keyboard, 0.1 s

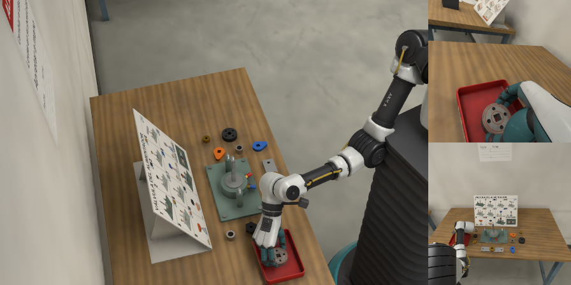R 112 1540 911, 25 95 -17, -52 -1 -85, 49, tips 16 15 125, 23 79 125, 6 79 125, -10 43 56, -22 42 50. Base. Camera 1562, -4 74 67, 100 5 0

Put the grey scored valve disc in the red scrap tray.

> f1 x15 thumb -2 -17 6 index 1 9 2 middle 0 9 3
